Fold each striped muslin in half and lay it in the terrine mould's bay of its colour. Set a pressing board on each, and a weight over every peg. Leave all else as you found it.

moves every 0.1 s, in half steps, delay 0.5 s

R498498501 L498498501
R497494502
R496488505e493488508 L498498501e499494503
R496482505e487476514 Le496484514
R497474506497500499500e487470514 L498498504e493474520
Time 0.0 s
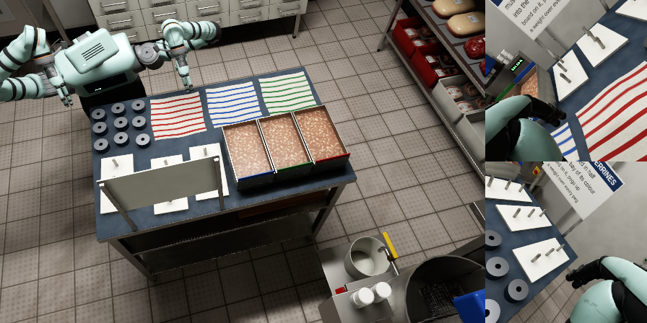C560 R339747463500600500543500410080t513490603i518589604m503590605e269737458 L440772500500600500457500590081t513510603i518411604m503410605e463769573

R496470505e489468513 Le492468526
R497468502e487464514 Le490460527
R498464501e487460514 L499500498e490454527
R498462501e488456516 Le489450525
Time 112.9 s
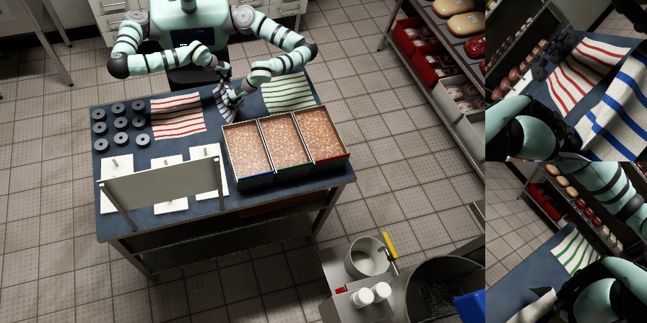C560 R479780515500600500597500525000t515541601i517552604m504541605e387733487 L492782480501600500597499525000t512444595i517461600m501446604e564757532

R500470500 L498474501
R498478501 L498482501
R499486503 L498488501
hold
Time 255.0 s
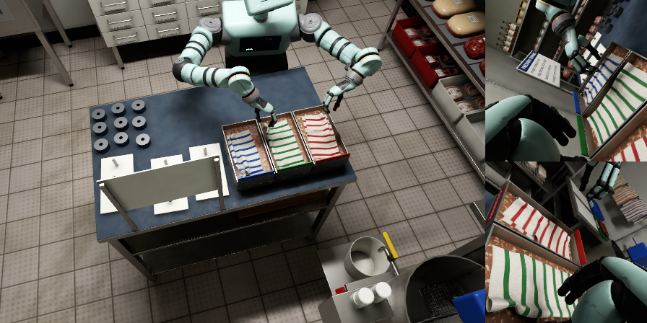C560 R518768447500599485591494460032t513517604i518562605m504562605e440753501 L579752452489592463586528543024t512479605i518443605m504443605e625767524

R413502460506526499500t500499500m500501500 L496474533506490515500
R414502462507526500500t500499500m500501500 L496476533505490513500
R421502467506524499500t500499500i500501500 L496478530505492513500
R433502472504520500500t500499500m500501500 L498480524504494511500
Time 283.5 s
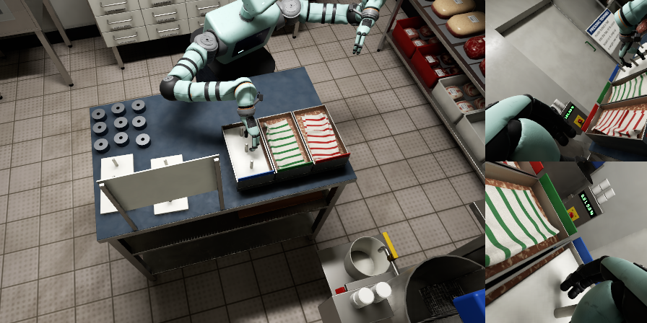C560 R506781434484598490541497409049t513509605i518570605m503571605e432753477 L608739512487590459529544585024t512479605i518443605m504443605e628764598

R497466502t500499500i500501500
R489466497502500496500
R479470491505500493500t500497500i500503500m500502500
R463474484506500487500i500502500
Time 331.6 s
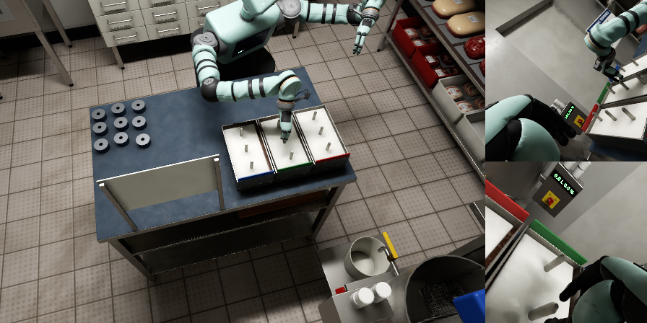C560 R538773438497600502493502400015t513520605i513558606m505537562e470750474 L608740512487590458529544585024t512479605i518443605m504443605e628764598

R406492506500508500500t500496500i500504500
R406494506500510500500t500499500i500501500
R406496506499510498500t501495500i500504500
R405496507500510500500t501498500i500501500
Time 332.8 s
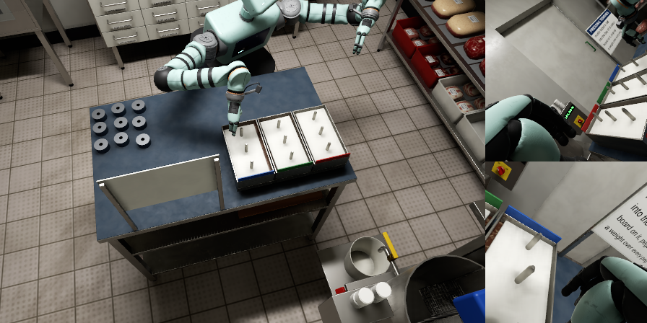C560 R490768440500600499477499403027t513512605i513567606m505537562e425745482 L608739512487590458529544585024t512479605i518443605m504443605e628764597

R409508511501508502500t500495500i500505500
R409508511501508502500t500495500i500504500
R409508511500510500500t500495500i500504500
R407508510500510500500t500495500i500504500
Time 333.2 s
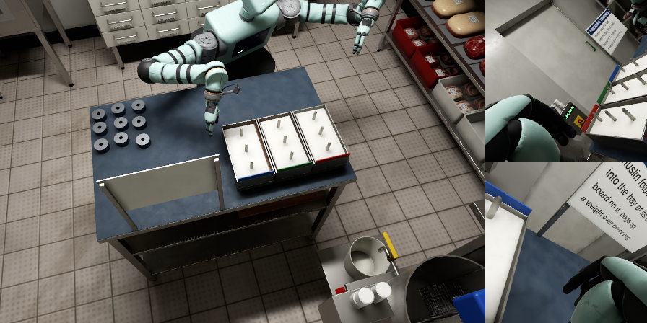C560 R467770442500600499470499405034t513508605i513571606m505537562e405745497 L608740512487590458529544585024t512479605i518443605m504443605e628764597

R408506512500508500500
R409508511500508500500t500496500i500504500
R414510510501510502500
R418510510501510502500t500497500i500503500
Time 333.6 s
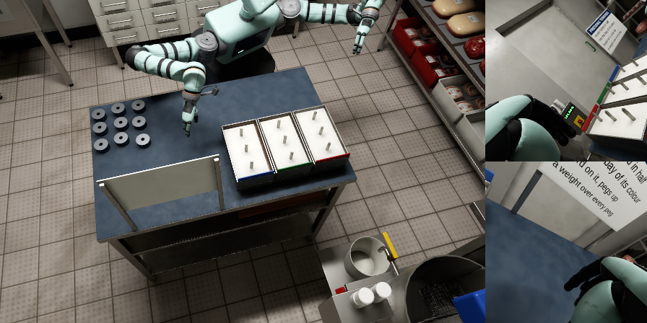C560 R449772444500600500464500407041t512503605i513576606m505537562e396744508 L608739512487590458529544585024t512479605i518443605m504443605e628764597

R426514508500506500500e488514535
R435520507500506500500t500498499i500502499e488516528
R444524507e491512521
R452526505499504503500t500498499i500503499e494510517
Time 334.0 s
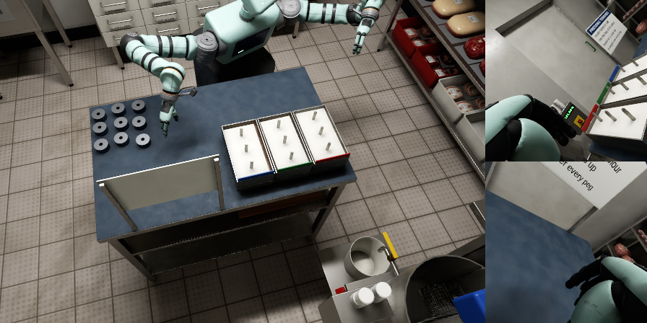C560 R429775446501600500458500409049t512497605i513581606m505537562e389743524 L608739512487590458529544585024t512479605i518443605m504443605e628764597

R456526504
R461526504500502500500t500498500i500505499
R468522505500502500500
R474516503
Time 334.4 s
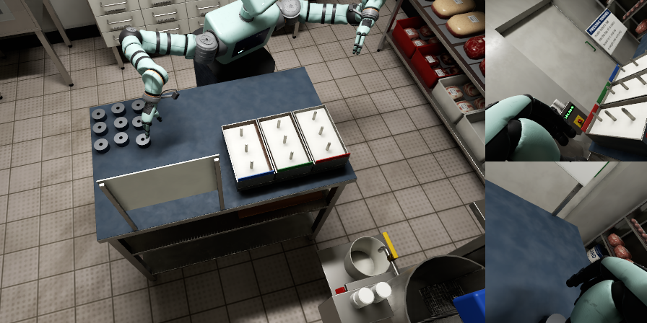C560 R410780448501600500452501412053t512494604i513583606m505537562e385746535 L608739512487590459529544585024t512479605i518443605m504443605e628764597

R481510504500502500500
R490504503
R495500503
hold
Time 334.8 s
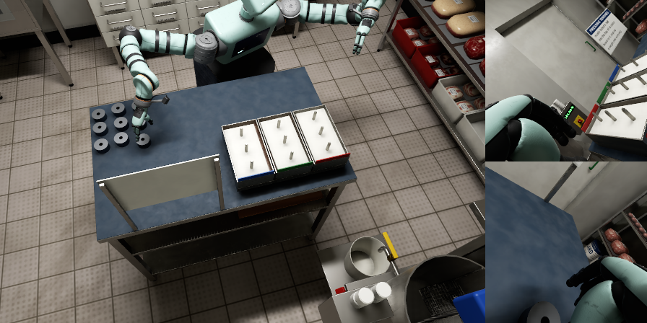C560 R402786448500600500451500413056t512492604i513585605m505537562e385748538 L608740512487590459529544585024t512479605i518443605m504443605e628764597

hold
hold
hold
R503496501
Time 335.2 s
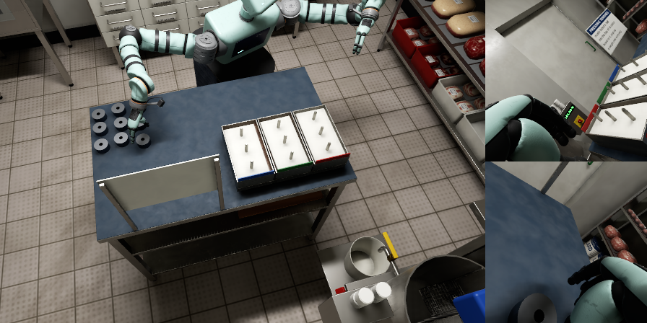C560 R398789448500600500450500413058t512492604i513587604m505537562e384749540 L608739512487590459529544585024t512479605i518443605m504443605e628764597

hold
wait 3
Rt500499500i502501500m499500510
Ri503501500m498512529
Rt500498500i504501500m498531539
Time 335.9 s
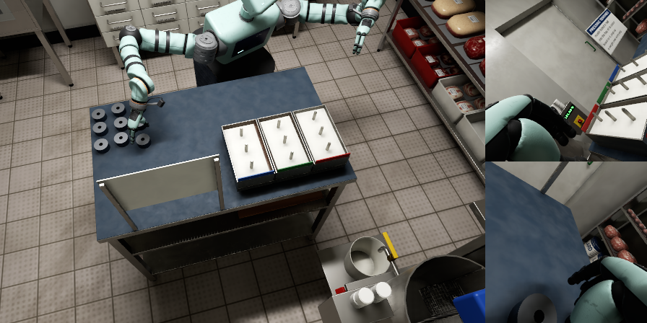C560 R398789448500600500450500413058t512492604i513587604m505537562e384749540 L608739512487590459529544585024t512479605i518443605m504443605e628764597

Ri503501500m499548530
Ri502501500m500537513
Rm500522501
Rm500511499
Rm500506500
R501500502i500499500m500502500
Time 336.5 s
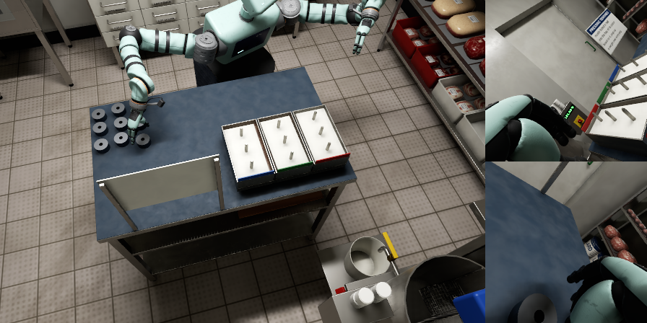C560 R398789448500600500450500413069t512490603i516589604m503556599e384749540 L608739512487590459529544585024t512479605i518443605m504443605e628764597

R501504502
R499510503t500503501i500498501m500497500
R499518503
R502524503t500505501i500496501m500499500e497508495
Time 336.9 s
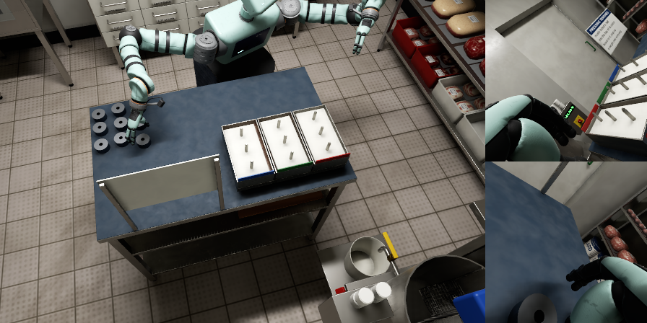C560 R398789448500600500450500413080t512490603i517589604m503588605e384749540 L608739512487590459529544585024t512479605i518443605m504443605e628764597

R501526502498500501500t500509502i500494502m500499501
R499526503t500504500i500498500m500497500
R499524503t500502500m500499500
R501520502t500504501i500497500m500498500
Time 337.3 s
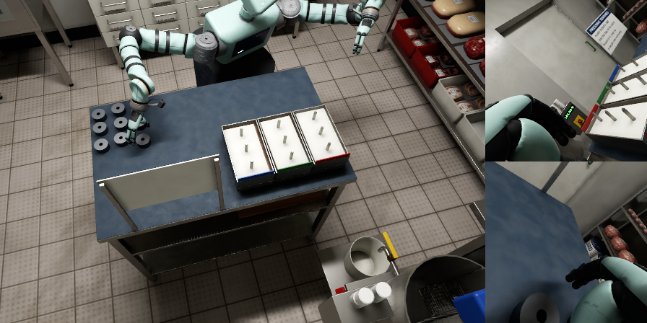C560 R398791448500600500450500413080t512490603i517588604m503588605e384749540 L608739512487590459529544585024t512479605i518443605m504443605e628764597

R501512502t500501500i500501499m500496500
R499506503
Rt500498499i501504498
Ri501504498
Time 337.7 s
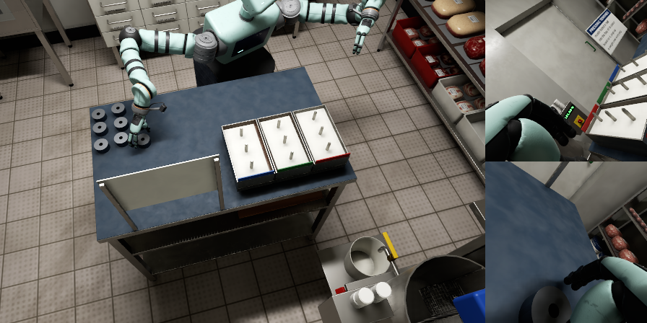C560 R398797448500600500450500413074t512498605i517584606m503586605e384750540 L607739512487590459529544585024t512479605i518443605m504443605e628764597

Rt500499500i500504498
Ri500504498
Rt500506500i500508498m500494500
Rt500512500m500489500
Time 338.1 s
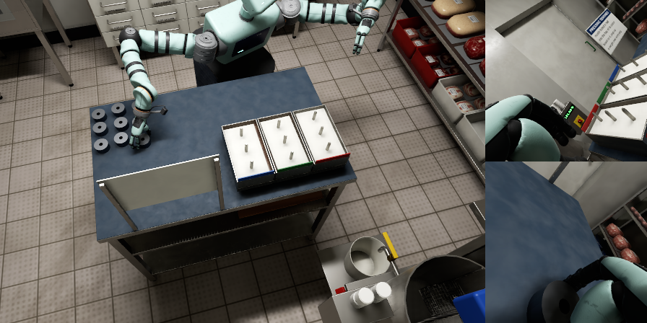C560 R398801448500600500450500413068t513499605i517579607m503581605e384750540 L608739512487590459529544585024t512479605i518443605m504443605e628764597

Rt500506500i500506498m500496500
Rt500508500i500494501m500498500
Rt500501500i500499500m500498500
Rt500499500i500495500m500495500
Ri500492499
Ri500490500m500499500
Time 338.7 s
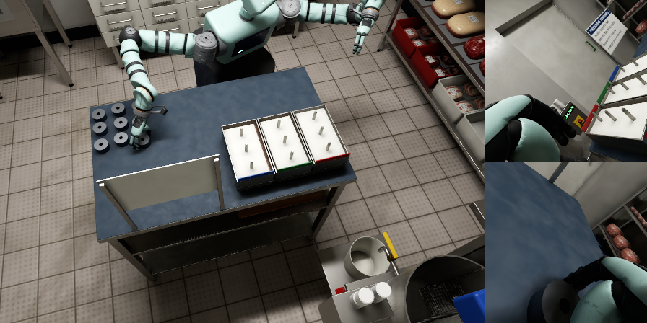C560 R398801448500600500450500413061t513505605i518586605m503573605e384750540 L608739512487590459529544585024t512479605i518443605m504443605e628764597

Rt500499500i500490500
Rt501512499i500497500m500495499
Rt501525496i500491500m500491498
Rt502533493i500484499m500488498
Rt502531493
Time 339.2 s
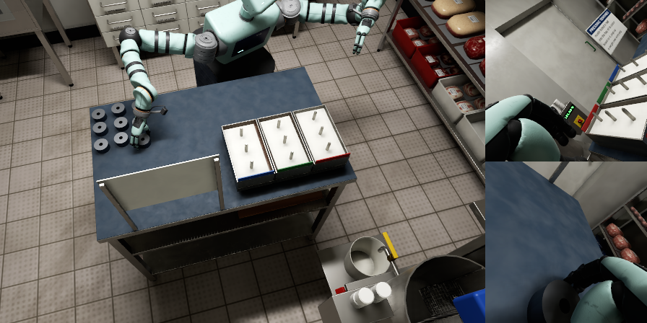C560 R398801448500600500450500413055t513506605i517576606m503571605e384750540 L608739512487590459529544585024t512479605i518443605m504443605e628764597

Rt502532492i500481497m501484497
Rt502529493i499483498m501485497
R501496502t501525495i499488499m500488498
Rt500519497i500492499m500490498
Rt500514499i500496500m500492499
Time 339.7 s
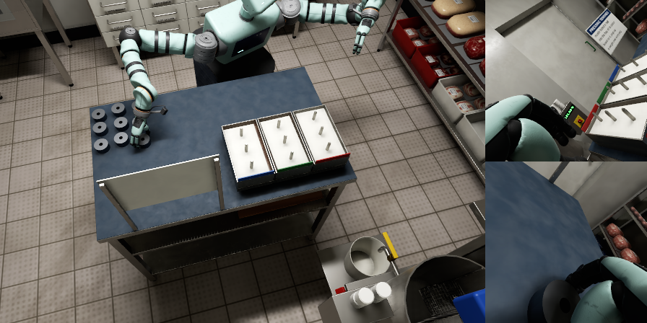C560 R398801448500600500450500413048t513509605i518570606m504569605e384750540 L608739512487590459529544585024t512479605i518443605m504443605e628764597

Rt500510499i500498500m501493499
Rt500517498i500492500m501490499
Rt501528494i500485498m500487497
Rt502531493i500482498m500485497
Rt502532492m500484496
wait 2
R501492502
R501488502
R504482502
R507474505e501502495
R514466504
R522462499
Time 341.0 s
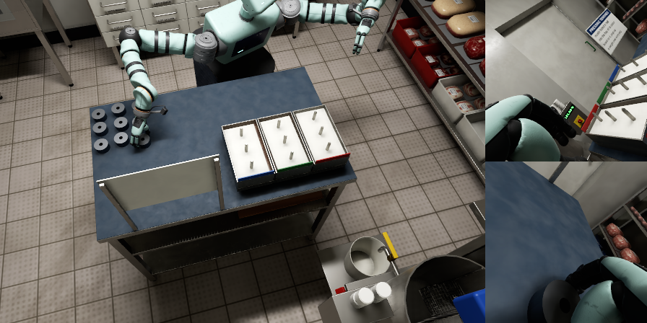C560 R398801448500600500450500414048t513510605i518571606m503570605e384750540 L607739512487590459529544585024t512479605i518443605m504443605e628764597

R533458493
R543460487
R555464480
R565466476e513492439
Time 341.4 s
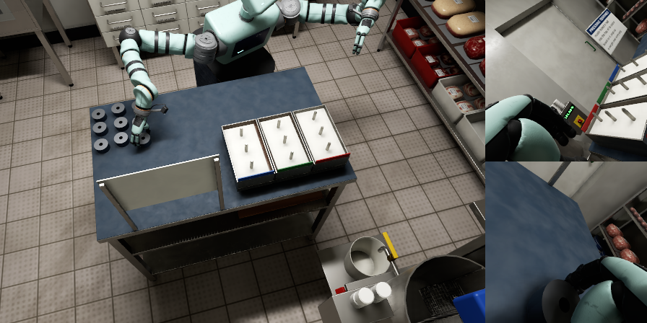C560 R400797448500600500450500413047t513510605i518571606m502569605e384750539 L607739512487590459529543585024t512479605i518443605m504443605e628765597

R572468472e518496432
R575470470e525492428
R577472469e531494425
R579470468e534498423
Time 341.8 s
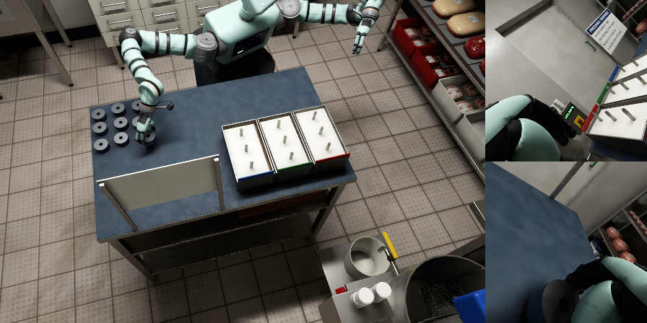C560 R409790445500600500450500413047t513510605i518571606m502569605e386747533 L607739512487590459529543585024t512479605i518443605m504443605e628764597

R577472469t501531492i498482497m502485496
R577470469499500498500
R577472469
R577472469
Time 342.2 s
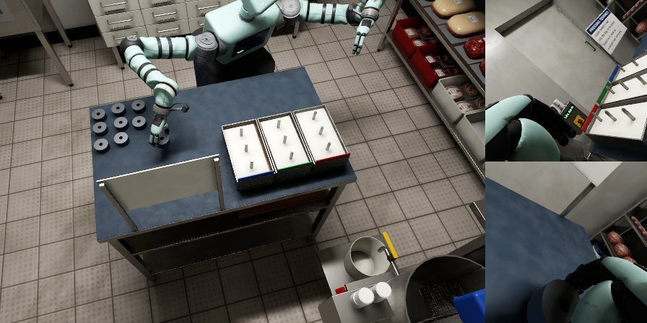C560 R426785437499600500450500414047t513510605i518571606m502569605e391745518 L607739512487590459529543585024t512479605i518443605m504443605e628764597

R577470469
R575470470
R575472470
R577472469
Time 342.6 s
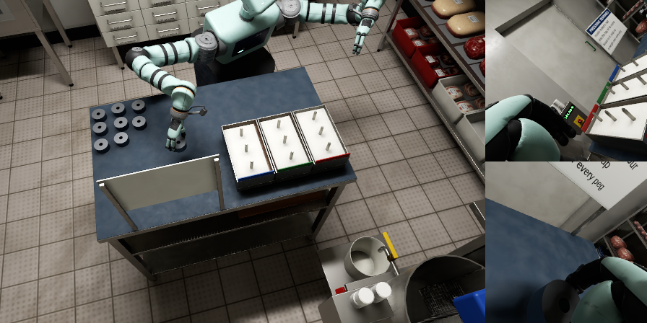C560 R441780431500600500450500414047t513510605i518571606m503569605e397745506 L607739512487590459529543585024t512479605i518443605m504443605e628764597

R575470470
R574472471
R573476474
R569478479
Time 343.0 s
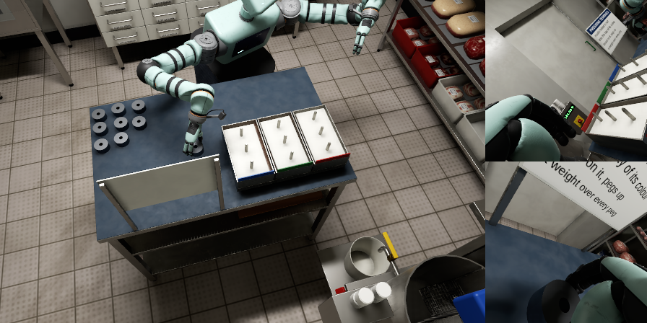C560 R458775423500600500450500414047t512510605i518571605m503569605e410746491 L608740512487590459529543585024t512479605i518443605m504443605e628764597

R562482483
R558486488
R553492492
R550494494
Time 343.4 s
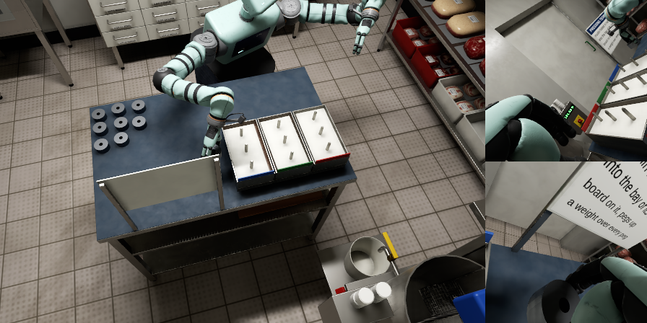C560 R475770415500600500450500414047t512510605i518570605m503569605e426746481 L608740512487590459529543585024t512479605i518443605m504443605e628764598

R547496498
R546498499
R541496499
R538496501
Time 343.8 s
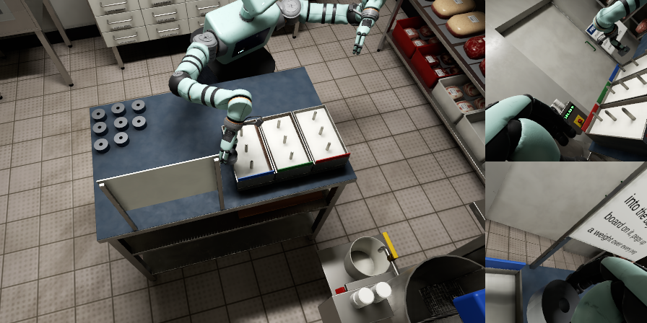C560 R491768411500600500450500414047t512510605i517570605m503569605e444746475 L608740512487590459529543585024t512479605i518443605m504443605e628764598

R531496501
R524496502
R515494503
R506494503
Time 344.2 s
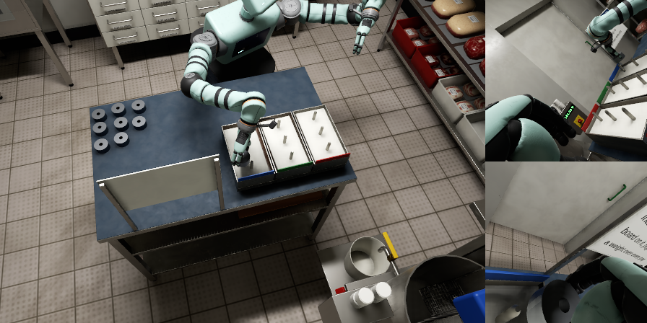C560 R501769409500600500450500414047t512510605i517570605m503569605e455746474 L608740512487590459529543585024t512479605i518443605m504443605e628764598

R502494503
hold
hold
hold
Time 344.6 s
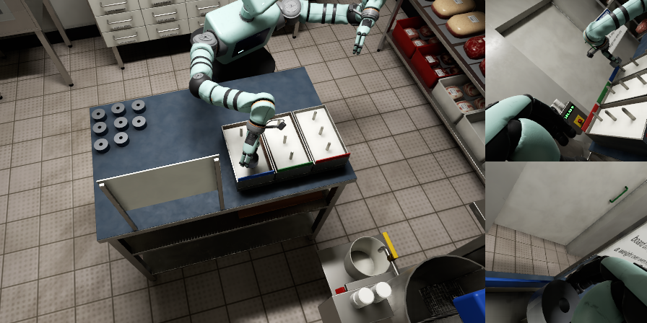C560 R507769409500600500450500414047t512510605i517570605m503569605e461746474 L608740512487590459529544585024t512479605i518443605m504443605e628764598

hold
R497494506
R495494507
hold
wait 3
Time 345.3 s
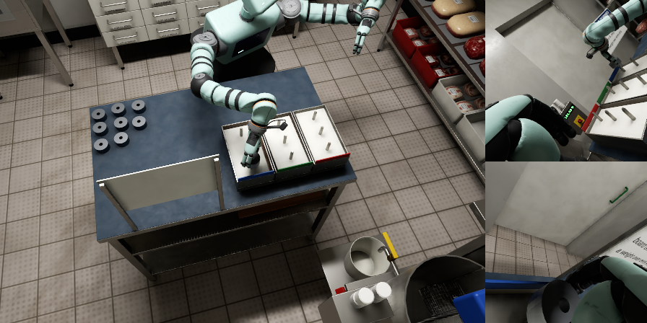C560 R508769409500600499450499414047t512510605i517570605m503569605e461746474 L608740512487590459529544585024t512479605i518443605m504443605e628764598

R499494505
R498498508
R496500509
R497500506501502502500
R498502504
R499504505
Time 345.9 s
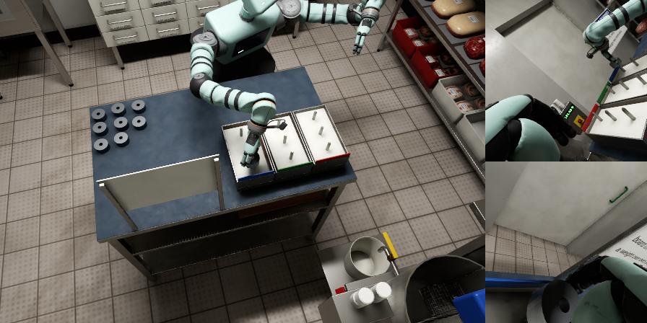C560 R507770409500600499450499414047t512510605i517570605m503569605e461746474 L608740512487590459529544585024t512479605i518443605m504443605e628764598

R499504505
R498502504
R498502504
R498504504
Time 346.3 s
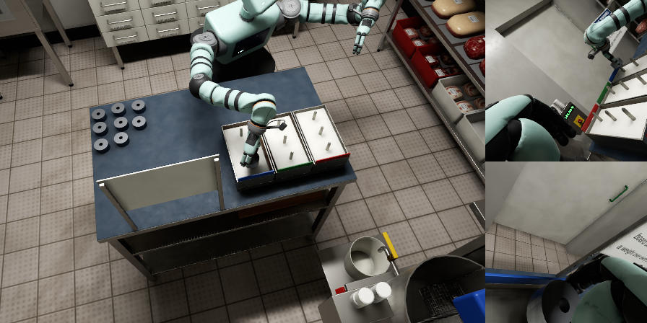C560 R507771410499600500449500414047t512510605i517570605m503569605e460747474 L608740512487590459529544585024t512479605i518443605m504443605e628764598

R498504504
R499504505
R499504505
R498504504
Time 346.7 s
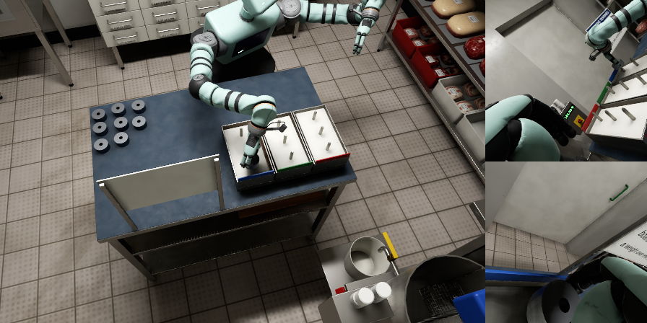C560 R507774410499600500449500414047t512510605i517570605m503569605e459748473 L608740512487590459529544585024t512479605i518443605m504443605e628764598

R498504504
R498504504
R498502504
R498502504
